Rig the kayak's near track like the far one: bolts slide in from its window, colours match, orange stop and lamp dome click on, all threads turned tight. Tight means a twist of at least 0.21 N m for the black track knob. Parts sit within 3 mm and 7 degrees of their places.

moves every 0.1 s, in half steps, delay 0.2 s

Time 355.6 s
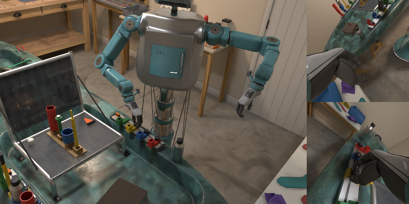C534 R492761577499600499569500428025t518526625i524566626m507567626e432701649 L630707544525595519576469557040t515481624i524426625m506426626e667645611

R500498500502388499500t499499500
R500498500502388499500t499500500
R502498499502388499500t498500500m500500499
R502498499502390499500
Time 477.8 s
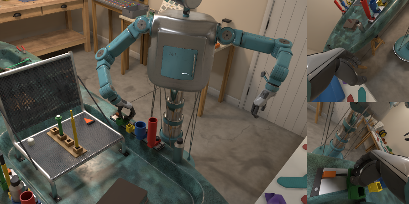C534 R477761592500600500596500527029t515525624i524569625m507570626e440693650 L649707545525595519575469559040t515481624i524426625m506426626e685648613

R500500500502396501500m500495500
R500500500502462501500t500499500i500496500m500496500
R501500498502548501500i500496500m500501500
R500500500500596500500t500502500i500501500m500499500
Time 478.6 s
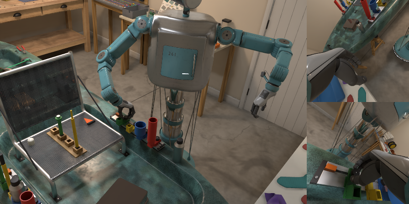C534 R477761592500600500597500522021t515528624i524564625m507565625e441694649 L649707545524595519575469559040t515481624i524426625m506426626e685648613

R500500500500610500500
R500500500500608500500
R503500499498606499500m500493498e520512585
R503500499498606499500e558544587
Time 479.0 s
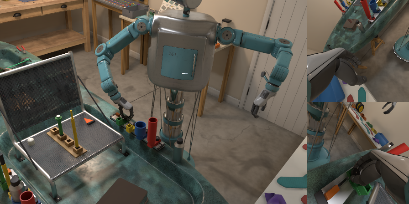C534 R477761592500600501583501445020t515528624i524563625m506564625e437691667 L649707545524595519575469559040t515481624i524426625m506426626e685648613

R503500499500606500500
R498500499499578502500
R497500501499536502500
Rt501512497i499495499
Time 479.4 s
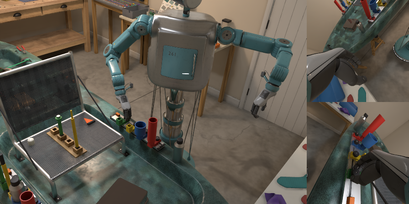C534 R477761592501600501532500405020t515528624i524563625m506564625e448699681 L649707545524595519575469559040t515481624i524426625m506426626e685648613

R498500499t500509498i500497499m500495498
R500500500500500500500i499496499
R500500500t500511497m500494497
Rm500494498
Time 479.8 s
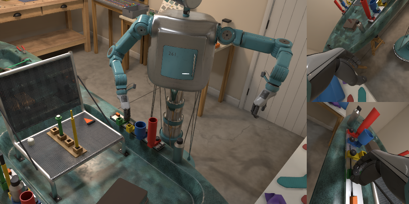C534 R477761592500600500524500403021t515528624i524564625m506564626e453702684 L649707545525595519575469559040t515481624i524426625m506426626e685648613

R500500500500498500500t500505499i500498499m500497499
R500500500500492500500t500499500i501500500m500500501
R501500498500460500500i500501500m500501500e452472475
R503502499500422500500t500498500i500502500m500502500
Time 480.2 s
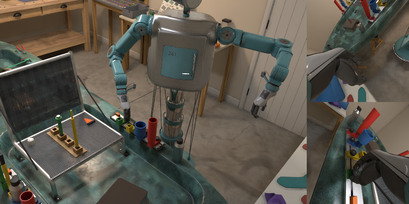C534 R477761592500600500526500404022t515528624i524564625m507565626e452702683 L649707545524595519575469559040t515481624i524426625m506426626e685648613

R499502502500400500500t500498500i500503500m500502499e420440423
R495500501500392500500t500497500i500503500m500503500
R497498501501390498500t500498500m500503500
R500498500499390497500i500502500
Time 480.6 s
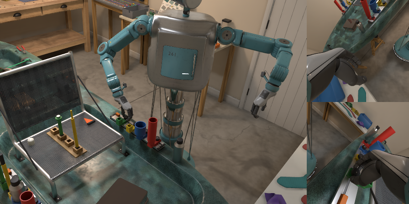C534 R477761592499600500580501440027t515525624i524567625m507567626e438692669 L649707545525595519575469559040t515481624i524426625m506426626e685648613

R503498499499390497500
R503498499501390498500
R503498499502390501500
R500500500500392500500t500502500i500499500m500498499
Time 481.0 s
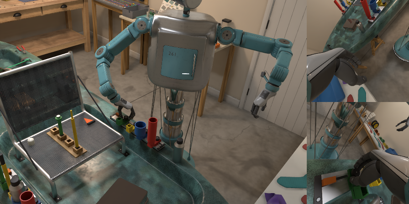C534 R477761592501600500599500517030t515524624i524569625m507569626e440693650 L649707545525595519575469559040t515481624i524426625m506426626e685648613

R500500500500392500500t500506500i500496500m500494499
R500500500502394501500i500496500
R500498500501454503500t499500500i500495500m500495500
R500500500501542503500i500495500m500501500
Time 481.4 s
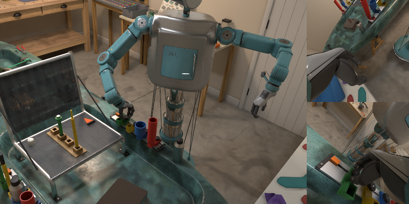C534 R477761592501600500565500576024t516527625i524567625m507566625e445694637 L649707545525595519575469559040t515481624i524426625m506426626e685648613

R499502502500596500500i500495500
R499500502500610500500t500504499i499500500m500499500
R500500500500610500500t502509498i499499499m500495499
R502500497500610500500t502513497i499496498m500493498
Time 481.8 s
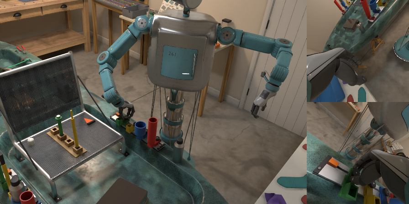C534 R477761592500600500585500552023t514526625i524562626m507566625e445694639 L649707545524595519575469559040t515481624i524426625m506426626e685648613

R501500498500610500500t501513497i499494498m499493497
R498500499498610499500m499492497
R498500499498608499500
R499500497500606500500e513506581
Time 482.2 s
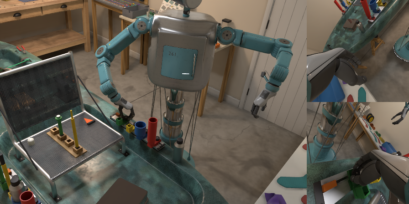C534 R477761592499600501596501474020t515528624i524563625m506565625e439693658 L649707545524595519575469559040t515481624i524426625m506426626e685648613

R501500498500606500500t501505499i500497499m500496499e552540586
R499500497498606499500t500499500i500500499m500501500e591566586
R498500499498554499500t500499500i500501500
R500500500500468500500t500499500i500502500m500502500
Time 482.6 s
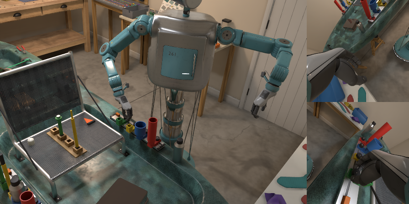C534 R477761592500600501549500413021t515528624i524563625m506565626e442695676 L649707545524595519575469559040t515481624i524426625m506426626e685648613

R498502499502410501500t501498500i500502501m500502500e419442428
R493502500500396500500t500498500i500503500m500503500
R497500501500392500500t500498500
R502498501500390500500t500499500
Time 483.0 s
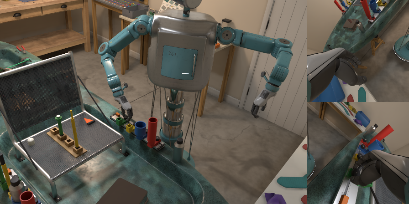C534 R477761591500600501570501429026t515526624i524565625m506568626e441694675 L649707545525595519575469559040t515481624i524426625m506426626e685648613

R503498499501388498500i500501500
R502500501502388497500i500502501
R502500501501388498500
R502498501500388500500i500501500
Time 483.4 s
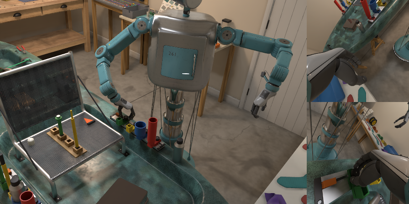C534 R477761592500600500599500511029t515524624i524568625m506570626e440693652 L649707545525595519575469559040t515481624i524426625m506426626e685648613

R500498500502388501500t501505500i500494500m500494500
R500498500502390501500
Rt501500500i500494500m500494500
R500500500502524501500t500498500i500496500m500499500
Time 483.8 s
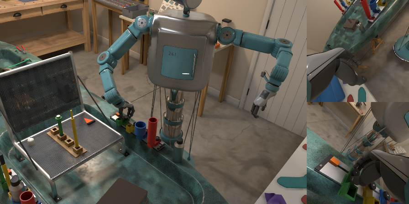C534 R477761592500600500568500573025t515526624i524566626m506567626e445694638 L649707545525595519575469559040t515481624i524426625m506426626e685648613

R500500500502586501500t499506499i499497499m500498499
R500500500500608500500t500513497i499496498m500496498
R500500500500610500500t501516496i499495498m500494497
R501500498500610500500t502510498i499497499m500495498
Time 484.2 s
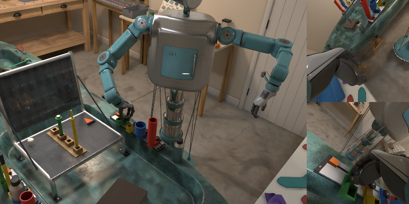C534 R477761592500600500583500556022t515527625i524562626m506565626e445694638 L649707545524595519575469559040t515481624i524426625m506426626e685648613

R501500498500610500500i499496499
R500500500498610499500t502511498m500494498
R498500499498608499500t501512497i499495499m500493498
R501500498500606500500t501513496i499494498m500493497e507502580
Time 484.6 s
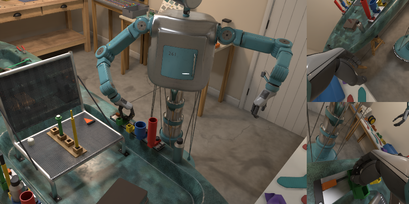C534 R477761592499600500595501468020t515528624i524563625m506565626e438692662 L649707545524595519575469559040t515481624i524426625m506426626e685648613

R501500498500604500500m499492497e546536584
R501500498498606499500t501512497
R498498499498590499500
R496498500500550500500
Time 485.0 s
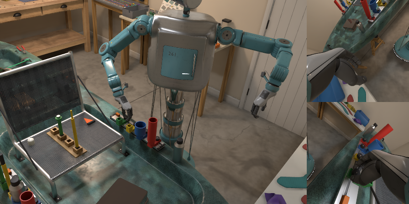C534 R477761592500600501545500410020t515529624i524562625m506565626e446698680 L649707545524595519575469559040t515481624i524426625m506426626e685648613

Rt501508498i499496499m500494498
hold
Rt500510497i498495498m500493497
Rt500511497i498493498
